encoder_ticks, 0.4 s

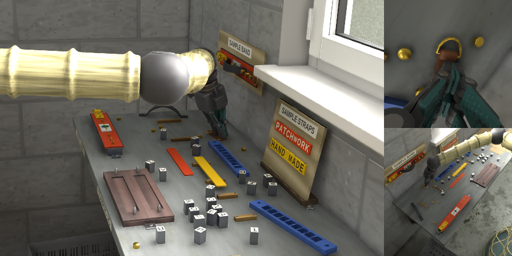R joints 89 26 83 84 -106 -70 144, 909 -18 22, 33 5 -94, 93 14 34, 0. Torso joints 492. Camera 88 -1552 612, 41 86 -32, 91 -42 4
3060,2343,2988,3009,841,1253,3686,0,492

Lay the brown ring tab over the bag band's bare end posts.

3054,2331,2993,3012,834,1247,3701,0,492
